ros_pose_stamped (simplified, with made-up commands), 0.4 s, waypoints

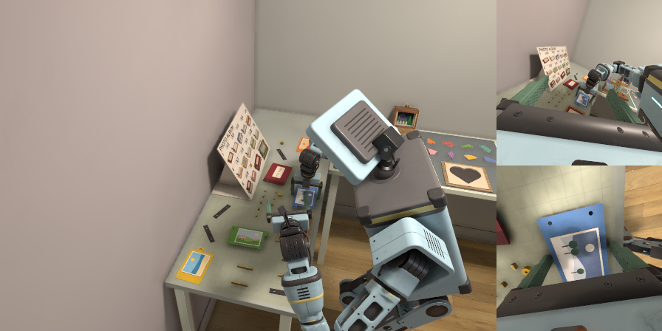R 326 -349 19, 0 0 -100, -99 11 0, 110. L 411 57 340, 14 -99 -7, -98 -15 12, 110. Base. Camera 418 1006 1222, 10 -78 -61, -99 -13 0
right_pose: {position: {x: 0.3257, y: -0.3486, z: 0.0187}, orientation: {x: 0.666, y: -0.746, z: 0.000, w: 0.001}}
right_gripper: {position: 0.1097}
left_pose: {position: {x: 0.4107, y: 0.0573, z: 0.3396}, orientation: {x: 0.580, y: -0.446, z: 0.487, w: 0.477}}
left_gripper: {position: 0.1100}
base: {forward: 0.0000, left: 0.0000, turn_left: 0.000}

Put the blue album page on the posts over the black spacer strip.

right_pose: {position: {x: 0.3259, y: -0.3486, z: 0.0190}, orientation: {x: 0.666, y: -0.746, z: 0.000, w: 0.001}}
right_gripper: {position: 0.0966}
left_pose: {position: {x: 0.4107, y: 0.0573, z: 0.3396}, orientation: {x: 0.580, y: -0.445, z: 0.487, w: 0.477}}
